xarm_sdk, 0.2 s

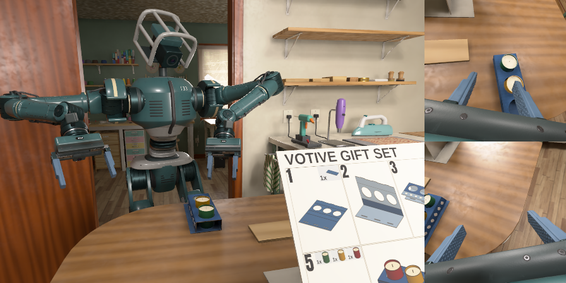R 469 -329 158, 65 17 -74, 25 -97 0, 110. L 518 31 121, 56 -37 -74, -56 -83 -1, 64. Base. Camera 1172 -317 362, -88 43 -18, 44 90 -1
right.set_servo_cartesian([469.0, -328.6, 157.8, 179.7, -42.3, 15.0])
right.set_gripper_position(850)
left.set_servo_cartesian([518.0, 31.2, 120.9, -179.6, -42.0, -34.0])
left.set_gripper_position(493)
base.move(0.0, 0.0, 0.0)

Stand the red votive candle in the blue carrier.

right.set_servo_cartesian([469.0, -329.0, 157.4, 179.7, -42.3, 15.0])
left.set_servo_cartesian([547.2, 74.0, 118.9, -179.6, -42.0, -29.5])
base.move(-0.2, 0.1, 0.0)
